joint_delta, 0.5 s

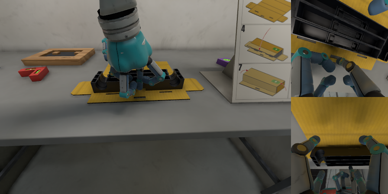R joints 87 19 -75 37 -71 101 7, 531 -100 65, -41 11 -91, -82 -49 31, 104, tips 0 -59 123, 59 0 123, 0 59 123, -59 0 123. L joints 86 14 -78 94 -111 73 59, 392 -104 37, 18 -24 -95, 73 -61 30, 6, tips 0 0 123, 19 0 91, 0 -20 91, -19 0 91. Torso joints 379. Base. Head -21 36. Camera 159 -31 184, 75 -29 -59, -36 -93 0

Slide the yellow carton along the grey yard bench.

R500500500499500500500500t500500500i500500500m500500500r500500500 L475491475502467483514500i500500500m500500500r500500500
